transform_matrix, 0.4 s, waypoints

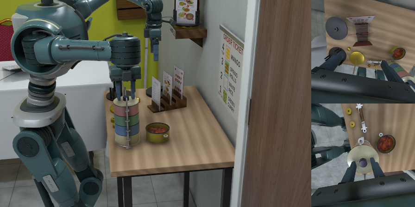R 301 -48 195, 0 1 -100, 96 27 0, 42. L 399 257 267, 0 0 -100, 14 -99 0, 110. Base. Camera 463 -1502 812, -3 91 -41, 100 3 -1
right matrix: -0.274 0.962 -0.003 0.301 0.962 0.274 0.006 -0.048 0.007 -0.002 -1.000 0.195; gripper: 0.042
left matrix: 0.990 0.142 0.001 0.399 0.142 -0.990 -0.004 0.257 0.001 0.004 -1.000 0.267; gripper: 0.110
base: 0.000 0.000 0.000

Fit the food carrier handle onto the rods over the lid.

right matrix: -0.278 0.961 -0.003 0.298 0.961 0.278 0.006 -0.024 0.007 -0.001 -1.000 0.235; gripper: 0.033
